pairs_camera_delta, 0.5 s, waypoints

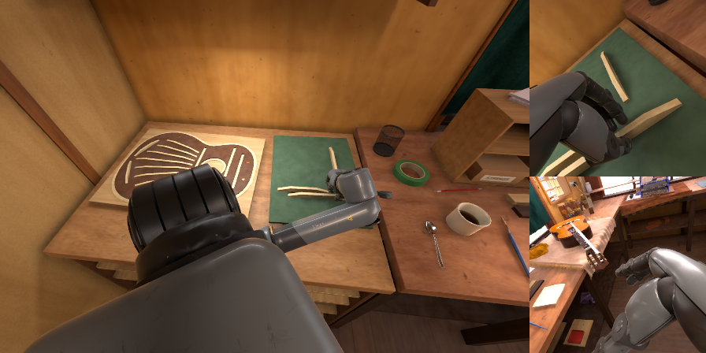R 522 369 -17, 14 -13 98, 98 18 -12, 96, tips 17 -13 122, 29 106 123, 6 107 125, -18 107 121. L 243 58 725, 0 62 78, -8 78 -62, 15, tips 17 -31 123, 25 -63 124, 6 -62 125, -13 -40 67. Base. Head 62 48. Camera 1477, 0 -67 -75

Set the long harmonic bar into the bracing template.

R: position x=+0 y=+0 z=+0 | L: position x=-1 y=+4 z=+5 grip=-1 thumb thumb_x=+0 thumb_y=+0 thumb_z=+0 index index_x=+0 index_y=+1 index_z=+0 middle middle_x=+0 middle_y=+0 middle_z=+0 ring ring_x=+0 ring_y=+0 ring_z=+0 | base forward=+0 left=+0 turn_left=+0.0
